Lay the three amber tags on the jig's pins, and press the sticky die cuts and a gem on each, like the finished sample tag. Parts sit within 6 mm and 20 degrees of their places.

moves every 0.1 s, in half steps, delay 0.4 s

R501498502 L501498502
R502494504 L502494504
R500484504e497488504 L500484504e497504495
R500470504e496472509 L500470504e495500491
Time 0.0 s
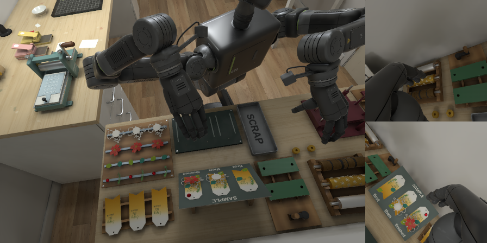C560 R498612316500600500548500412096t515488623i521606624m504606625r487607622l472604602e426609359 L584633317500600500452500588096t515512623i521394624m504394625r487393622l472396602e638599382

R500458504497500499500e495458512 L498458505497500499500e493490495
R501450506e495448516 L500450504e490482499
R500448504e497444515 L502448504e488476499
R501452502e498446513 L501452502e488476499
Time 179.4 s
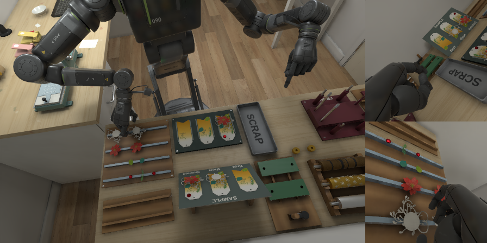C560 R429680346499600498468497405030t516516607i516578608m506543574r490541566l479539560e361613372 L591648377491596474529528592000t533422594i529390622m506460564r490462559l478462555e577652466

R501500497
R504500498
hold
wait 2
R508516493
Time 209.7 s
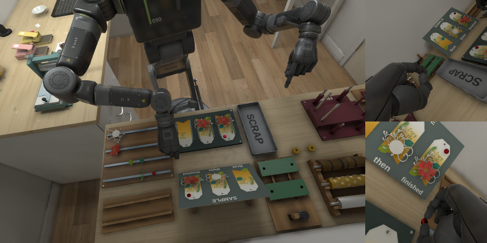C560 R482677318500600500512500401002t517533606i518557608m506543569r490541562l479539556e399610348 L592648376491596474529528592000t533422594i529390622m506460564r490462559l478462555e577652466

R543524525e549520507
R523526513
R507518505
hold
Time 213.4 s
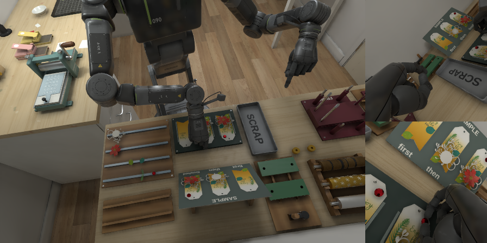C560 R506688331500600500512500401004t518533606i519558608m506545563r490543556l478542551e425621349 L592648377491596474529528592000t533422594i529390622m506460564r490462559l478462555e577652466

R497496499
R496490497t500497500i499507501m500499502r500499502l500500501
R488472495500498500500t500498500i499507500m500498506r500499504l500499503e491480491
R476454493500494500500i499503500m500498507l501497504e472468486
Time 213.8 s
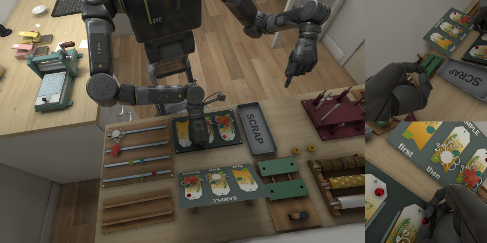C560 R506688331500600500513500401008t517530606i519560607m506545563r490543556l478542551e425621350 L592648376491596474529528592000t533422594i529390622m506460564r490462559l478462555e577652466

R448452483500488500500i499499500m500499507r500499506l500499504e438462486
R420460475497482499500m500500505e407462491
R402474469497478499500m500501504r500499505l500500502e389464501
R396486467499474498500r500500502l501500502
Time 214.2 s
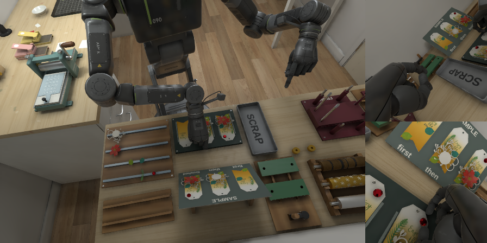C560 R505685330500600500513500401014t518527606i518567608m506544565r490542558l478542552e424619349 L592648376491596474529528592000t533422594i529390622m506460564r490462559l478462555e577652466

R395494466499472498500r500500502
R395498466497472499500m500500501l500500502
R393498467498472501500e396466538
R393498467499472498500e405462542
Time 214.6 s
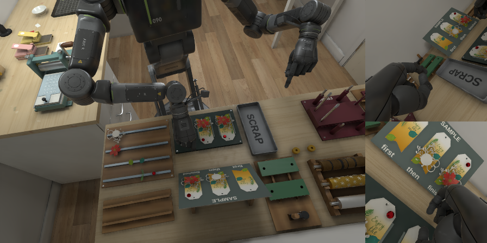C560 R491677326500600499525499403013t518527606i517567608m506543573r490541564l478540556e406611347 L592648376491596474529528592000t533422594i529390622m506460564r490462559l478462555e577652466

R398498466499474498500e417466545
R398500466497478499500l501499501e427470546
R413502470497482499500
R428508475499484498500
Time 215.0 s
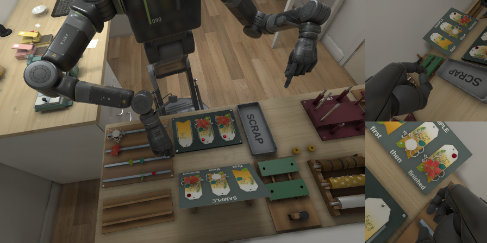C560 R468677318501600498544498410013t518527606i517567608m506544574r490541566l478540558e382605353 L591648376491596474529528592000t533422594i529390622m506460564r490462559l478462555e577652466

R449516482500490500500
R469520489500494500500
R488514495
hold
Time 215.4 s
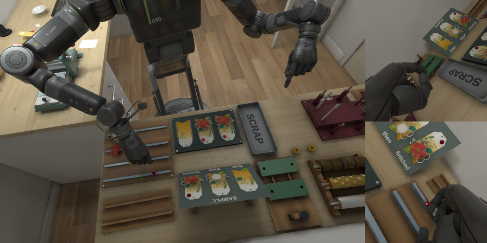C560 R448677311502600497558496419013t518527606i517567608m506544574r490541566l479539559e367599363 L591648376491596474529528592000t533422594i529390622m506460564r490462559l478462555e577652466

R501500502
hold
R501502502
R510516506500502500500
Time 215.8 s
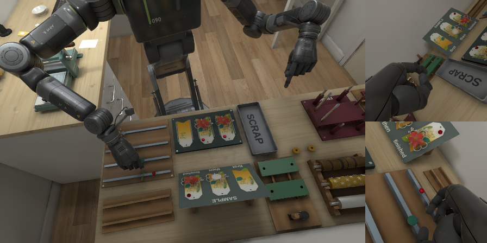C560 R440681308503600497563496422013t518527606i517567608m506544574r490541566l479539560e364598365 L591648376491596474529528592000t533422594i529390622m506460564r490462559l478462555e577652466

R518530513500504500500
R515528510
R506518503
R500510500
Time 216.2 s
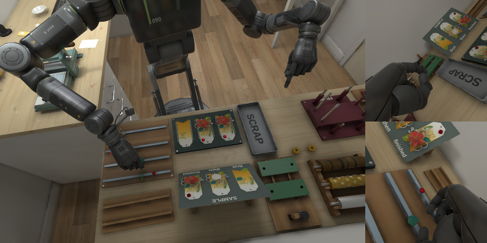C560 R440681309503600497563496422013t518527606i517567608m506544574r490541566l479539560e364598365 L591648376491596474529528592000t533422594i529390622m506460564r490462559l478462555e577652466

R500506500
hold
hold
Rt500502501i500497500
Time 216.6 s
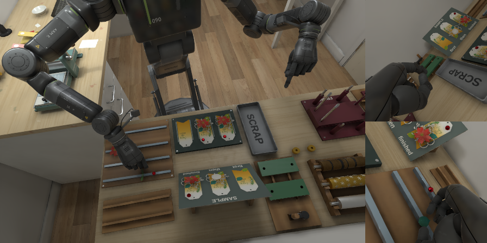C560 R443686310502600497562496421013t518527606i517567608m506544574r490541566l479539560e366602364 L591648376491596474529528592000t533422594i529390622m506460564r490462559l478462555e577652466

Rt500505501i501494500
hold
hold
hold
Rt500499499i500497499m500500499r500500499l500500499
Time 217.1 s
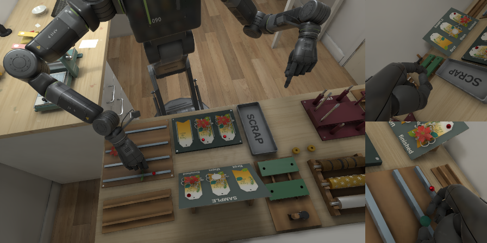C560 R443687310503600497562496421013t518527606i517566608m506544574r490541566l479539560e366603364 L591648376491596474529528592000t533422594i529390622m506460564r490462559l478462555e577652466

Ri500497498m500500497r500500497l500500498
Rt500501499i500496499l500500497
Rm500500497r500500497
Rm500500497l500501498
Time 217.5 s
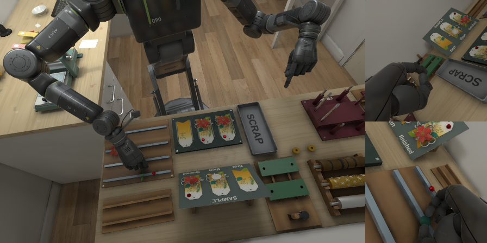C560 R443687310503600497562496421006t517531607i518562608m506544574r490541566l479539560e366603364 L591648376491596474529528592000t533422594i529390622m506460564r490462559l478462555e577652466

Rr500501498
hold
Rm500500499
R499498503
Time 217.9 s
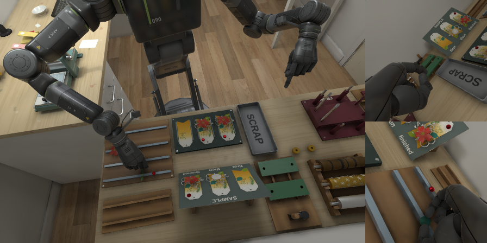C560 R443687310503600497562496421006t517531606i518560608m506544571r490540563l479539557e366603364 L591648376491596474529528592000t533422594i529390622m506460564r490462559l478462555e577652466

hold
R499494503
R502480504500502500500t500502500i500496499
R509466509500504500500i501496498l500500499
R528458523500510500500t500502499e501492497
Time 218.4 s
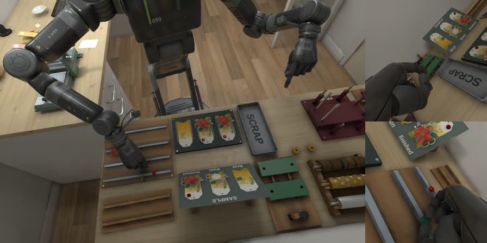C560 R443687310503600497562496421005t517532606i518560608m506544568r490541561l478540556e366602364 L591648376491596474529528592000t533422594i529390622m506460564r490462559l478462555e577652466

R548458538501516502500e514500488
R569468552501520502500e531512477
R578482560503524501500e550522466
R582492565503528501500e567530460
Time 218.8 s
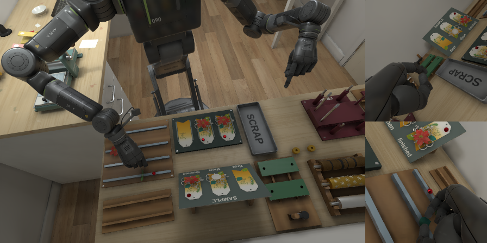C560 R444683311503600497560496420004t517532607i518559608m506544568r490541561l478540555e365601364 L591648376491596474529528592000t533422594i529390622m506460564r490462559l478462555e577652466

R582498565504530503500
R582500563504528503500
R575504559503524501500
R563512550501520502500
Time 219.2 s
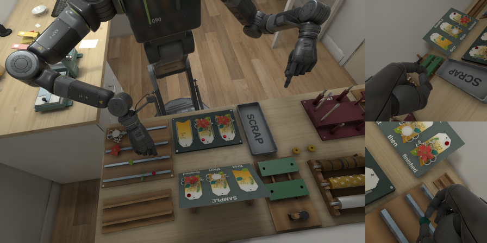C560 R457677321501600498549497413004t518532607i518559608m506544568r490541561l478540555e371603360 L591648376491596474529528592000t533422594i529390622m506460564r490462559l478462555e577652466

R551520543501516502500e574534485
R532526526e549524494
R514528513500504500500e525518500
R503518505
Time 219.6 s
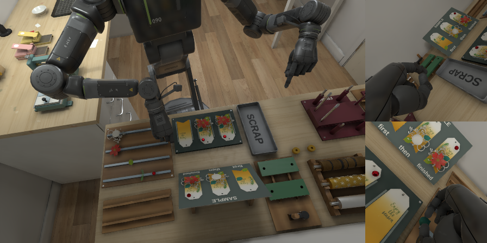C560 R474677334500600499530499405004t518532607i518559608m506544568r490541561l478540555e388612352 L592648376491596474529528592000t533422594i529390622m506460564r490462559l478462555e577652466

R499506503
hold
hold
R496506497502506499500
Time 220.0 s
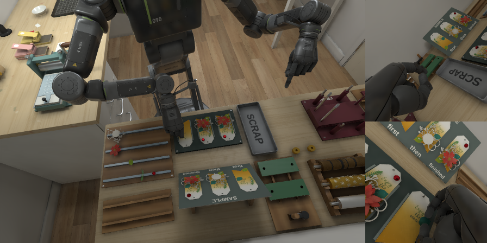C560 R482682341499600500523500403004t518532607i518559608m506544568r490541561l478540555e400618351 L592648376491596474529528592000t533422594i529390622m506460564r490462559l478462555e577652466

R495514496501512497500
R495516496
R498512496
R497510499
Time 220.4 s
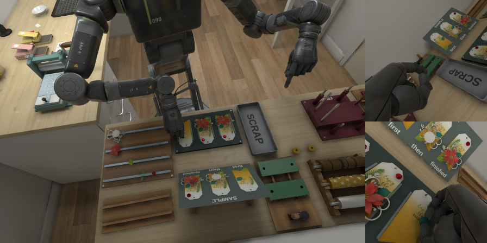C560 R482683341499600500522500402004t518532607i518559608m506544568r490541561l478540555e400618351 L592648376491596474529528592000t533422594i529390622m506460564r490462559l478462555e577652466

R498506501
R498502501t500499499i500500499m500500501r500500501l501500501
Rt500496501i499506499m500500504r500500502l501499503
Rt500493501i499509500m500500506l501498503
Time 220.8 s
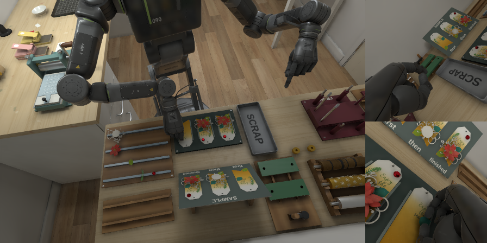C560 R482687340500600500517500401004t518532607i518559608m506544568r490541561l478540555e401620352 L592648376491596474529528592000t533422594i529390622m506460564r490462559l478462555e577652466

Ri499509500m500500502r499500502l500499503
Rt499496499m500500502r499500502
Rt500499499
Rr500500501l500500501
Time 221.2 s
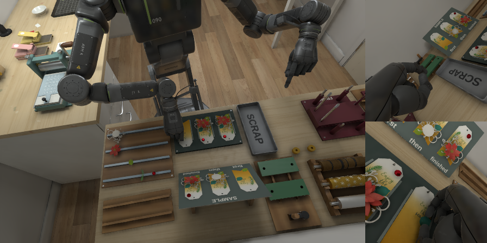C560 R482688340500600500517500402007t517530607i518562607m506543571r490541562l479539557e401621352 L592648376491596474529528592000t533422594i529390622m506460564r490462559l478462555e577652466

Rr500499501
hold
Rr500499501
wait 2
R497496504503500501500
R496494509504500503500
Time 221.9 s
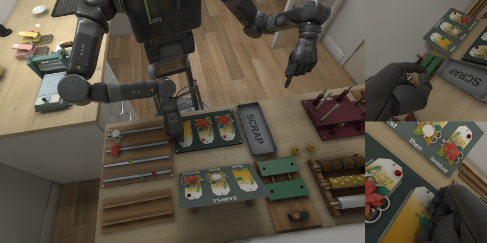C560 R482687340500600500517500402016t517525606i517569607m506543574r490540566l478539559e401621352 L592648376491596474529528592000t533422594i529390622m506460564r490462559l478462555e577652466

R493494517508500502500
R492496523510500501500
R492498523510500501500
R493498520508500502500
R495502512
R497506504
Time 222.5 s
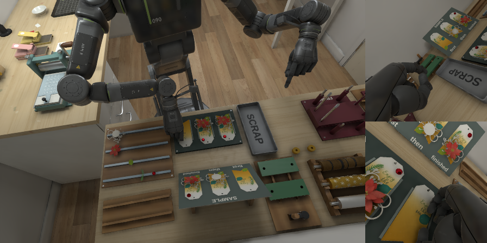C560 R481687342499600503517503402016t517525606i517569607m506543574r490540566l478539559e401621352 L592648376491596474529528592000t533422594i529390622m506460564r490462559l478462555e577652466

R497506499
R497506499
R497508499i500500501
R498510501
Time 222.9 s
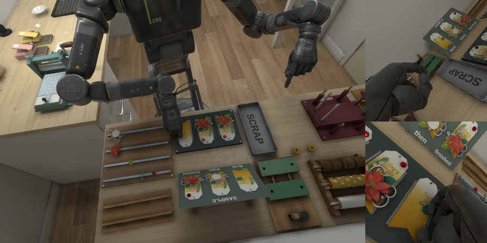C560 R480687346498600509517509402016t517525606i517569607m506543574r490540566l478539559e400621352 L592648376491596474529528592000t533422594i529390622m506460564r490462559l478462555e577652466

Ri499501502
Ri499502503
R497510504503500501500i499503503
hold
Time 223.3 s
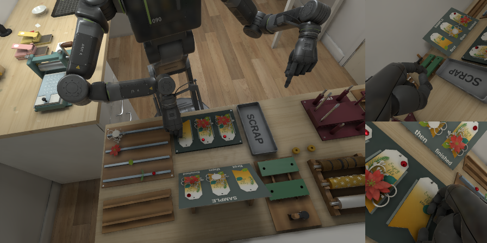C560 R480688346498600508517508402015t517525606i518567606m506543574r490540566l478539559e400621352 L592648377491596474529528592000t533422594i529390622m506460564r490462559l478462555e577652466

Ri499504503
R496508502i499504504e503496496
R496502502
R493490499503494501500t500501500i500501502
R487470493503480501500t500503500i500498500m500500498r500500498l500501499
R480456484500462500500m500500497r500500497l501501498
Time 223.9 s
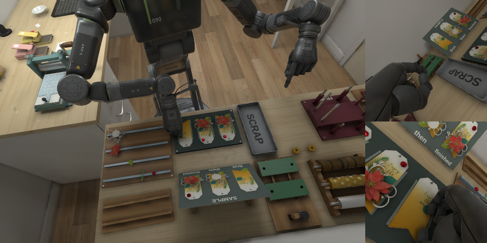C560 R480688346499600507517507402015t517525606i517567606m506543574r490540566l478539559e400622352 L591648377491596474529528592000t533422594i529390622m506460564r490462559l478462555e577652466

R468458474497446499500m500500497l501500497
R458470468497438499500t500499500m500500502r500500502l500500501e421438513
R457478466498434496500t500499500r500500502l500500502e422438519
R460486467498432496500i500501500r500500502l500500502
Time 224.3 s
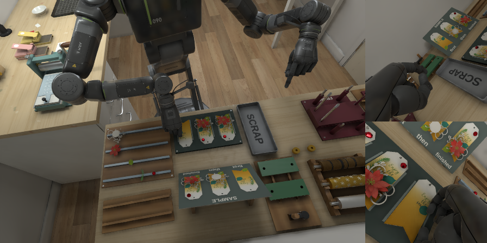C560 R479684345497600508527509404013t517527606i517567608m507544573r490540565l478539559e398619351 L592648376491596474529528592000t533422594i529390622m506460564r490462559l478462555e577652466

R461492469498432496500
R463494470498434496500
R468496474498444496500e488446502
R472498477499450498500
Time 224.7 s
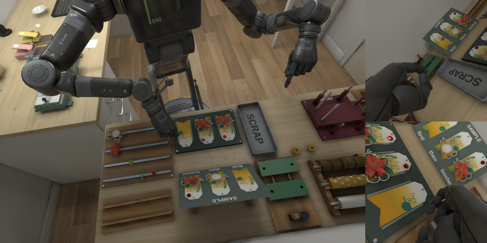C560 R471678339496600505566506425012t517527606i517566608m507543574r490540565l478539559e382606354 L591648376491596474529528592000t533422594i529390622m506460564r490462559l478462555e577652466

R474496478499452498500
R477498478499454498500e495494503
R478498480499456498500e489524508
R473500480501450497500e485552515
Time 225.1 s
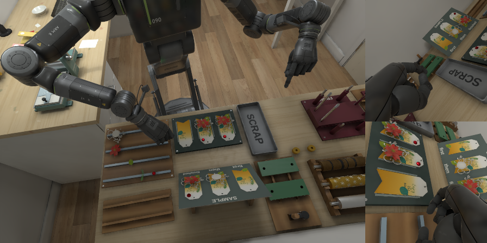C560 R464677333496600502592504461013t517527606i517567608m507543574r490540566l478539559e374596356 L591648376491596474529528592000t533422594i529390622m506460564r490462559l478462555e577652466

R466500475501442497500e498554508
R462500472500434496500
R464498472500430496500
R465498469502432495500
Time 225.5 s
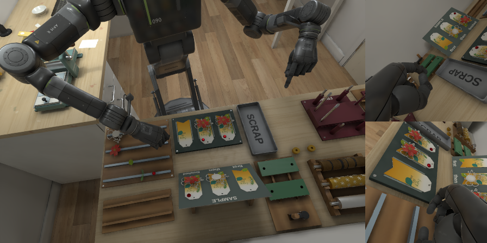C560 R459677328497600500600503493013t517527606i517567608m507543574r490540566l478539559e373593357 L591648376491596474529528592000t533422594i529390622m506460564r490462559l478462555e577652466

R465498469503432496500
R461500469502432499500
R459498465502432499500e567502468
R455502463502432499500e574500469
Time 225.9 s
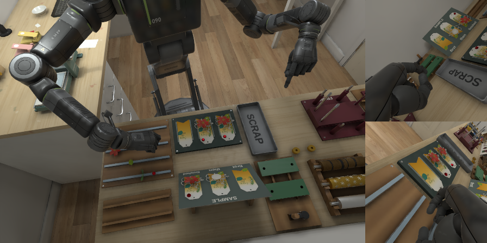C560 R451677322500600500592500539013t517527606i517567608m507543574r490540566l478539559e375602357 L591648376491596474529528592000t533422594i529390622m506460564r490462559l478462555e577652466

R453504459500434500500e581502470
R459512465501444502500e579504478
R472518477501462502500
R482518487499478503500
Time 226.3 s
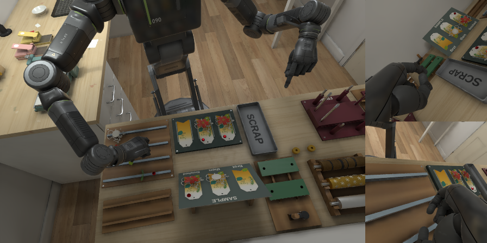C560 R443677315502600502563497578013t517527606i517567608m507543574r490540566l478539559e386605351 L591648376492596474529528592000t533422594i529390622m506460564r490462559l478462555e577652466

hold
hold
hold
R488516507500502500500
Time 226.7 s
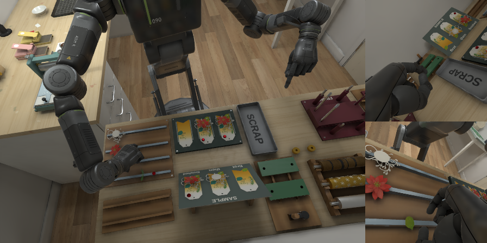C560 R436680308502600504532495594013t517527606i517567608m507543574r490540566l478539559e402607347 L592648376491596474529527592000t533422594i529390622m506460564r490462559l478462555e577652466

R478532510
R481530508500502500500
R493518504
R499510503
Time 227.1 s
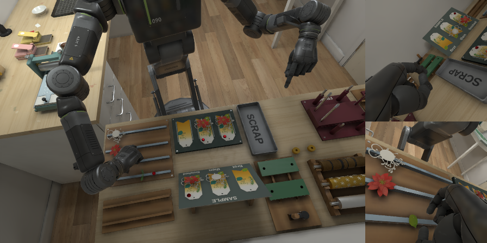C560 R435681308501600504531496595013t517527606i517567608m507543574r490540566l478539559e404607346 L591648376491596474529528592000t533422594i529390622m506460564r490462559l478462555e577652466

R501506502
hold
hold
Rt500503500i500497500
